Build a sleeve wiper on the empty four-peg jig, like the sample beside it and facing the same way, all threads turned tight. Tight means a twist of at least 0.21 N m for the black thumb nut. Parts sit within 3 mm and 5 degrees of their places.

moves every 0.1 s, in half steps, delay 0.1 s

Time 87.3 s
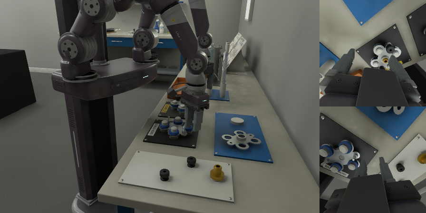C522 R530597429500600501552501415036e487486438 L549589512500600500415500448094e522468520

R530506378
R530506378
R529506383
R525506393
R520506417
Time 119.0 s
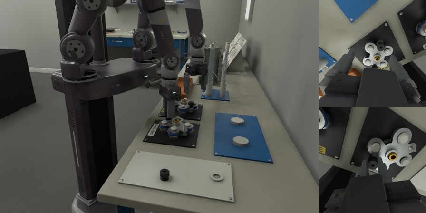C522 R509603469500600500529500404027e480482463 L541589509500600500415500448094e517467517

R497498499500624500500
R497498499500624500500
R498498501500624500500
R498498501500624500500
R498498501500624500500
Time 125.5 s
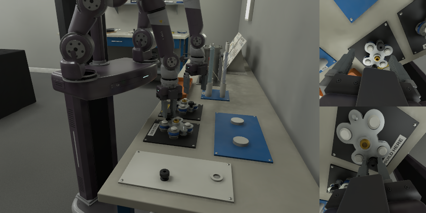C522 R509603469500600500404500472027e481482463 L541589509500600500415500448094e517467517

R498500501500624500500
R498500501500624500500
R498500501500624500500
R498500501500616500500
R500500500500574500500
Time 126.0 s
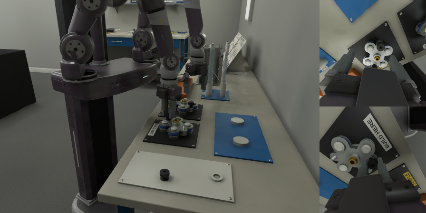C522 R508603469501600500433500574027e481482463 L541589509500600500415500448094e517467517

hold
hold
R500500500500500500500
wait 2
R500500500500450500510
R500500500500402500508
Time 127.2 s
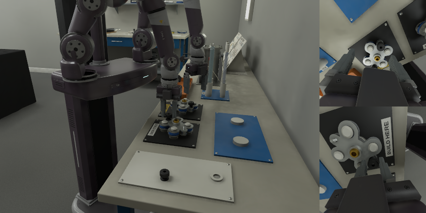C522 R509603469501600500401501516035e481482463 L541589509500600500415500448094e517467517

R497500499500378500500
R497500499500378500500
R497498499500378500500
R498498501500378500500
R498498501500376500500
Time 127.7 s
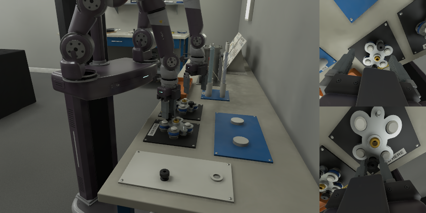C522 R509603469500600500441500419035e481482463 L541589509500600500415500448094e517467517

R497498499500376500500
R499498498500378500500
R497500499500378500500
R497500499500378500500
R497498499500378500500
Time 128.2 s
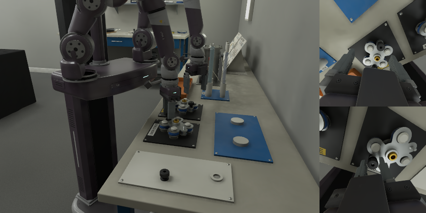C522 R509603469500600500547500412035e481482463 L541589509500600500415500448094e517467517

R497498499500386500500
R497498499500428500500
R497500499500480500480
R499500498499544498500
R497500499499594498500
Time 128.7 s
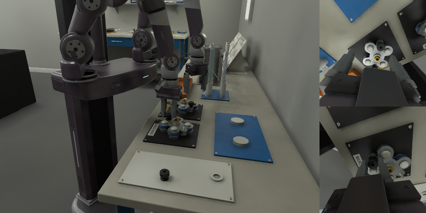C522 R509603469500600500595501467028e481482463 L541589509500600500415500448094e517467517

R497500499500618500500
R497500499500622500500
R497500499500620500500
R497500499500622500500
R497500499500622500500
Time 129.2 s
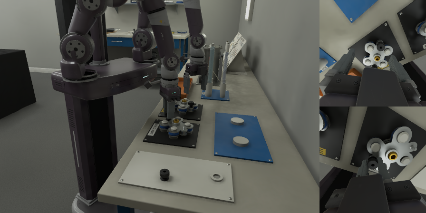C522 R509603469500600500526500403028e481482463 L541589509500600500415500448094e517467517

R497500499500620500500
R497500499500620500500
R497500499498622501500
R497500499498622501500
R497500499500622500500
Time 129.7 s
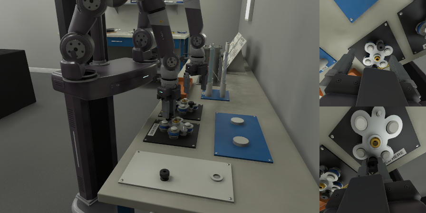C522 R509603469500600500426500433028e481482463 L541589509500600500415500448094e517467517

R499500498500622500500
R497500499500622500500
R497500499500624500500
R497498499498618501500
R497498499498582501500
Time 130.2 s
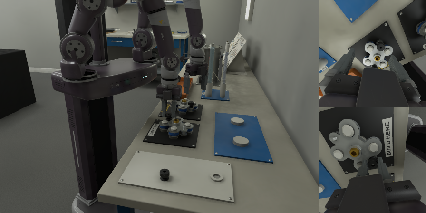C522 R509603469500600501406500535029e481482463 L541589508500600500415500448094e517467517

R497498499500542500500
R497498499500516500500
hold
hold
hold
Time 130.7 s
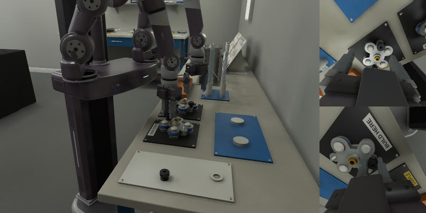C522 R509603469500600500426500568027e481482463 L541589509500600500415500448094e517467517

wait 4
R497498499500516500500
R497498499500528500500
R497498499500530500500
R497498499500524500500
hold
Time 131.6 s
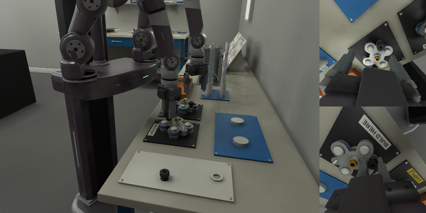C522 R508603469500600500436500577028e481482463 L541589508500600500415500448094e517467517

hold
R497498499500504500500
hold
hold
R497498499500502500510
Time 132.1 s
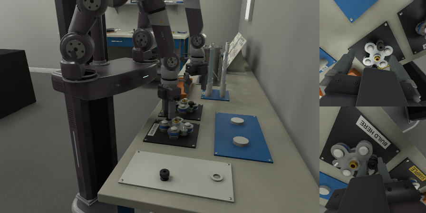C522 R508603469500600500440500580028e481482463 L541589509500600500415500448094e517467517

R497498499500502500508
hold
hold
R498496501
R499478498499498498500
R497460488501490497500
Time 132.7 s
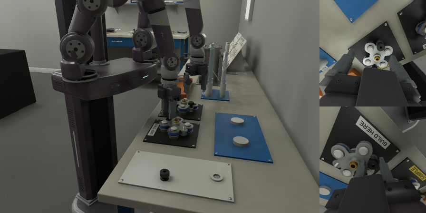C522 R508603469499600500441500581036e481482463 L541589509500600500415500448094e517467517

R496460450502454499500
R491472410501418502506
R490486382498394501500
R488494372498384501500
R489498371500380500500
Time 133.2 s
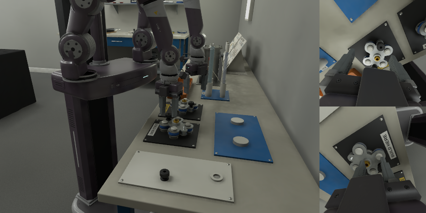C522 R507595453500600500409500542042e476476452 L541589509500600499415500448094e517467517

R489500371500378500500
R488504369497378499500
R488506369497380499500
R489512371497380499500
R489518371497380499500
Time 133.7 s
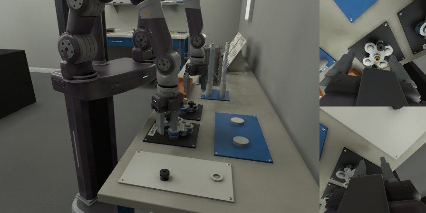C522 R505596419500600501421501439042e474478432 L541589508500600499415500448094e517467517

R489522373497384499500
R490522382497392499500
R492518407497414499500
R494512437497442499500
R496504469497470499500
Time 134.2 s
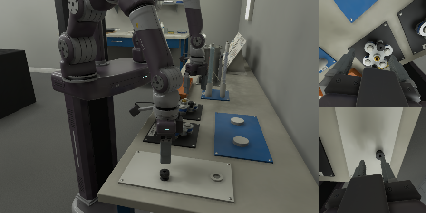C522 R503601388500600501506501400042e473487413 L541589508500600500415500448094e517467517

hold
hold
R498500501
hold
hold
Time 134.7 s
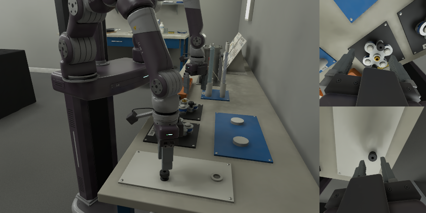C522 R503602384500600500519500402042e472488411 L541589508500600500415500448094e517467517

hold
R501500502
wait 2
R498498501
hold
R497498502
R495498503
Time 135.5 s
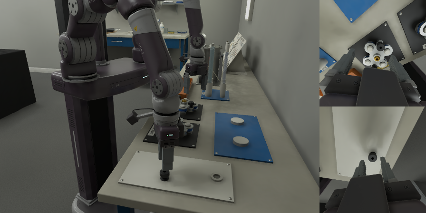C522 R503602384500600500519500402042e473488411 L541589508500600500415500448094e517467517

R494504502
R496514501
R498522501
R498528501
R498528501
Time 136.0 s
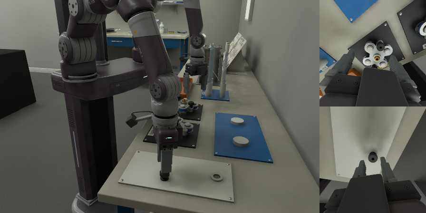C522 R503605385500600500519500402042e473490410 L541589508500600500415500448094e517467517

R498526501
R500518500498500501500
hold
R498500501
hold
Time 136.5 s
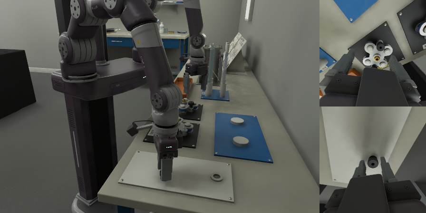C522 R503611384499600500519500402042e475495409 L541589508500600500415500448094e517467517

hold
hold
R498498501500500500474
hold
hold
hold
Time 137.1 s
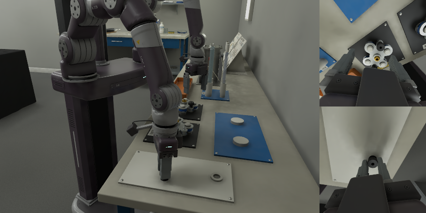C522 R503611385499600500519500402028e475495409 L541589508500600500415500448094e517467517

R500496500
R500480500
R499458503500498500500
R501426509500492500500
R505408518500478500500
R514432546502444499500
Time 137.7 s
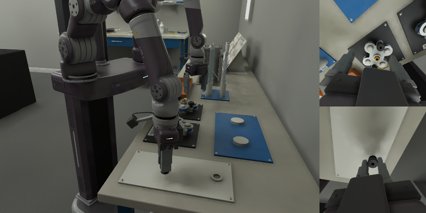C522 R503602385500600499521500402028e473488412 L541589508500600500415500448094e517467517

R523470576503408501500
R529494591501390502500
R530500593500388500500
R530500593502388499500
R530500593503386501500
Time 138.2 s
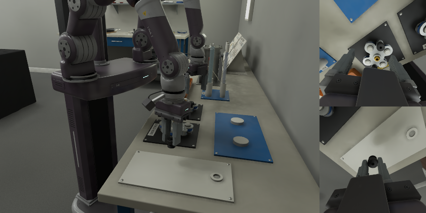C522 R509594403500600499583500445028e474480424 L541589508500600500415500448094e517467517

R528500594503386501500
R528502594502388499500
R530504593502388499500
R529506591502388499500
R527508588503392501500
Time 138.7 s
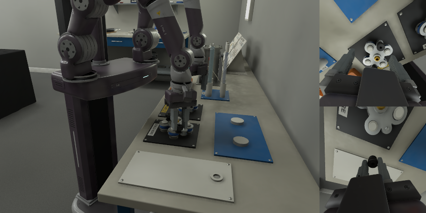C522 R517594427500600499591501542028e479480438 L541589508500600500415500448094e517467517

R525506582503400501500
R520504563502422499500
R511504543502448499500
R505502523502474499500
hold
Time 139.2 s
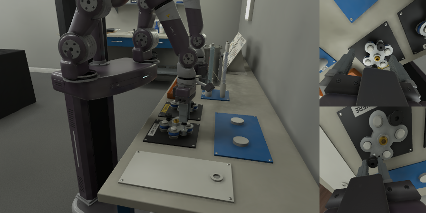C522 R523596445500600499536501593028e483482448 L541589509500600500415500448094e517467517

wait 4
R497498499
hold
hold
R496506498
R497512495
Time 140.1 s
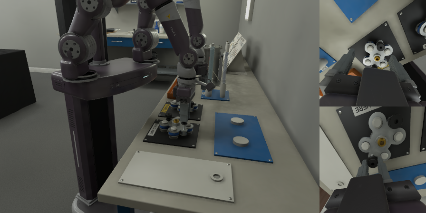C522 R523596446500600500532500595028e483482449 L541589509500600500415500448094e517467517

R497514495
R497514499
R496512501
R497512499
R497506499
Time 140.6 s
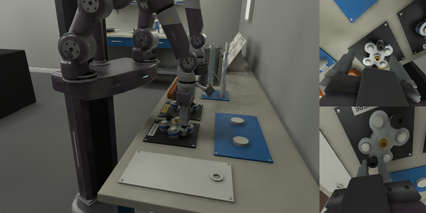C522 R523600446500600500533500595028e485484448 L541589508500600500415500448094e517467517

hold
hold
R497498499500500500510
R497498499500500500507
hold
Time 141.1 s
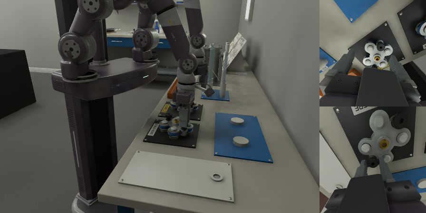C522 R523601445500600500533500595038e485485448 L541589509500600500415500448094e517467517

hold
R498500501500498500500
R498502501502496499500
R497504499502494499500
R497502499500496500500
R497500499500506500480
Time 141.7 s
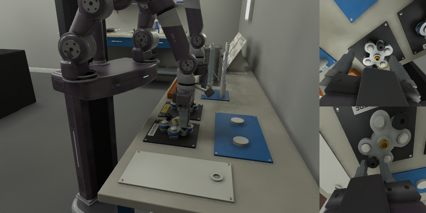C522 R523601446500600500530500595035e485485448 L541589509500600500415500448094e517467517

R498498501500548500500
R498500501500594500500
R497500499500618500500
R497500499500624500500
R497500499500624500500
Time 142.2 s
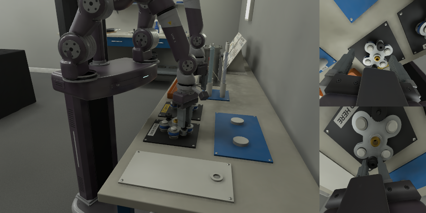C522 R523601446500600500576500565028e486485448 L541589508500600500415500448094e517467517

R497500499500624500500
R497500499500624500500
R497500499500624500500
R497500499498624501500
R497500499498624501500
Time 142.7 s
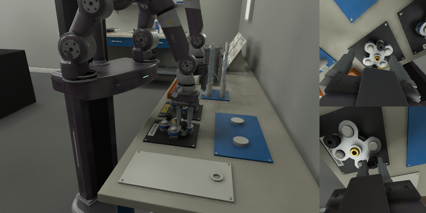C522 R523602446500600500592500460028e485485448 L541589509500600500415500448094e517467517

R498500501500624500500
R497500499500624500500
R499500498500624500500
R499500498500626500500
R499500498500624500500
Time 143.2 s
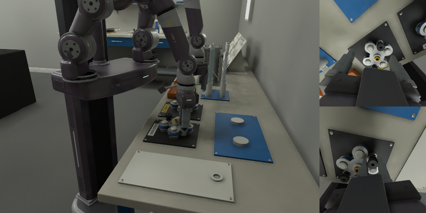C522 R522602446500600500503500400028e486485448 L541589509500600500415500448094e517467517

R499500498500624500500
R499500498500624500500
R499500498498624501500
R499500498498624501500
R497500499500624500500
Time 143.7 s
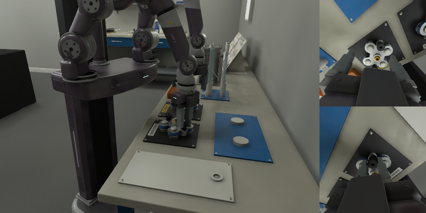C522 R523602446500600500411500454028e486486448 L541589509500600499415500448094e517467517

R497500499500624500500
R497500499498624501500
R497500499498624501500
R497500499500624500500
R497500499500624500500
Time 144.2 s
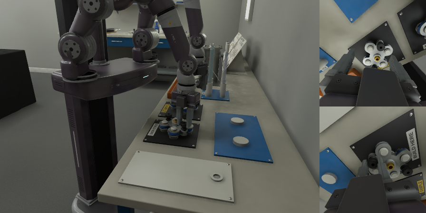C522 R523602446500600500420500560028e486486448 L541589509500600500415500448094e517467517

R497500499500616500500
R497500499500574500500
hold
hold
R497500499500500500500
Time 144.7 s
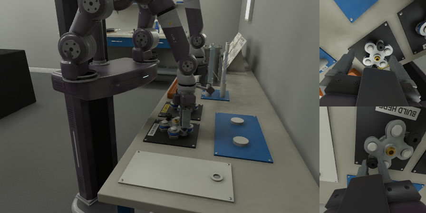C522 R523602446500600500486500599028e486486448 L541589509500600500415500448094e517467517

hold
R497500499500492500510
R497500499500450500507
R497498499500404500500
R497498499500380500500
R497498499500376500500
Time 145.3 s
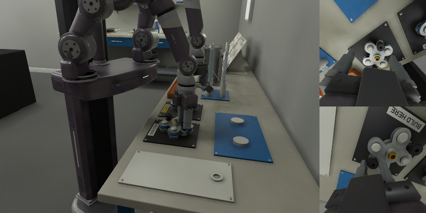C522 R523602446500600500453500588035e486486448 L541589508500600500415500448094e517467517

R498498501500376500500
R498498501500376500500
R497498499502376499500
R497498499502376499500
R497498499500376500500
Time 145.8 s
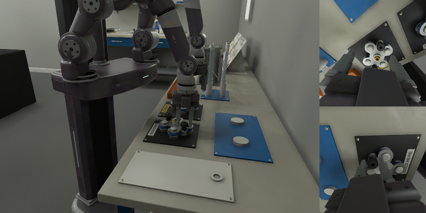C522 R522602446500600500400500496035e486486448 L541589509500600500415500448094e517467517

R498500501500376500500
R500500500500376500500
R499498498500378500500
R497498499500378500500
R497498499500376500500
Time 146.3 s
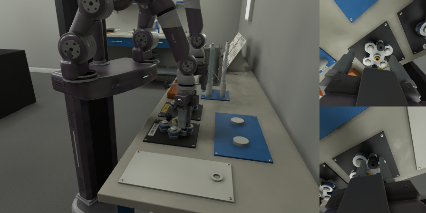C522 R523602446500600500461500408035e486486448 L541589509500600500415500448094e517467517

R497498499500376500500
R497498499500376500500
R498500501500376500500
R498500501500376500500
R497498499500376500500
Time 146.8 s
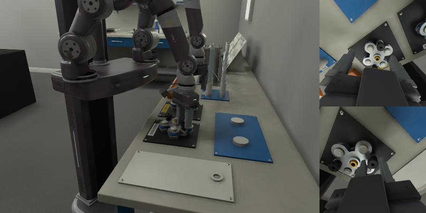C522 R523602446500600500566500425035e486486448 L541589509500600500415500448094e517467517

R497498499500376500500
R497498499500376500500
R498498501500378500500
R498498501502376499500
R497498499502376499500
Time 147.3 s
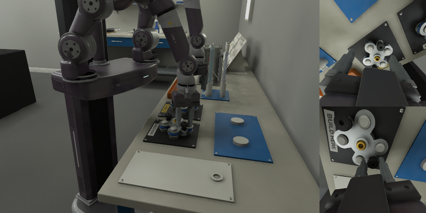C522 R523602446500600500596500527035e486486448 L541589508500600500415500448094e517467517

R497498499500376500500
R497500499500386500500
R498500501500426500500
R499498498502480499480
R499498498499546498500
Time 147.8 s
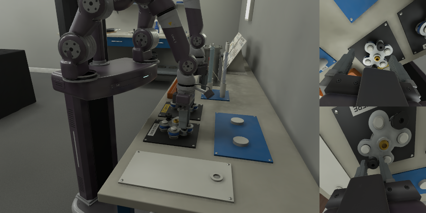C522 R522602446499600500531500595035e486486448 L541589509500600500415500448094e517467517

R497498499499596498500
R497498499500620500500
R497498499500624500500
R497498499500624500500
R497498499500624500500
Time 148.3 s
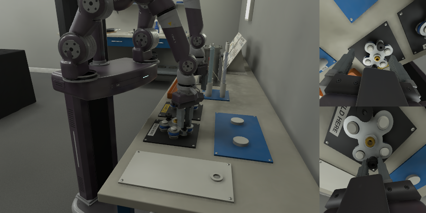C522 R523602446500600500588500547028e485486448 L541589509500600500415500448094e517467517

R497498499500624500500
R497498499500624500500
R497498499498624501500
R497498499498624501500
R497498499500624500500
